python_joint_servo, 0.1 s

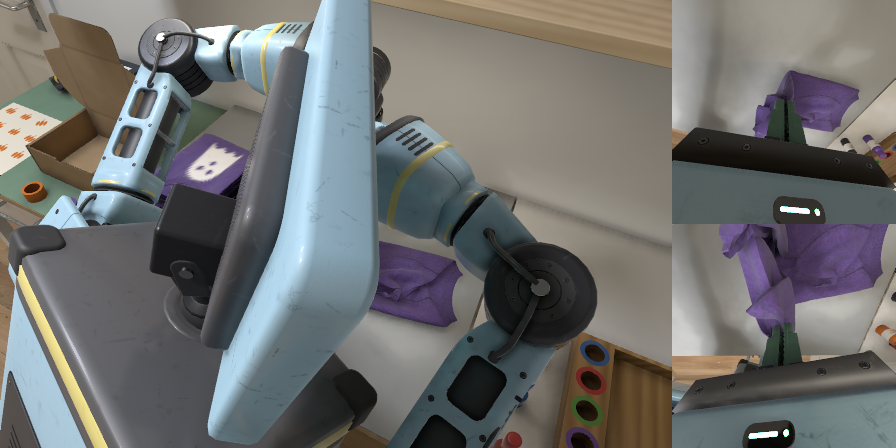R joints 147 -1 -87 92 117 -91 58, 373 90 175, -1 0 -100, 58 -82 0, 3. L joints 155 35 -105 100 -61 91 95, 486 163 180, 0 -1 -100, 56 -83 1, 3. Torso joints 368. Base. Camera 52 -275 743, 44 50 -74, 76 -65 2
right.servo_j([2.566, -0.011, -1.519, 1.602, 2.050, -1.595, 1.017])
right.gripper.move(0.003)
left.servo_j([2.699, 0.613, -1.835, 1.737, -1.073, 1.588, 1.663])
left.gripper.move(0.003)
torso.move(0.368)
base.move(0.000, 0.000, 0.000)

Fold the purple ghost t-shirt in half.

right.servo_j([2.564, -0.003, -1.519, 1.605, 2.050, -1.598, 1.012])
right.gripper.move(0.000)
left.servo_j([2.696, 0.601, -1.834, 1.726, -1.073, 1.587, 1.663])
left.gripper.move(0.000)
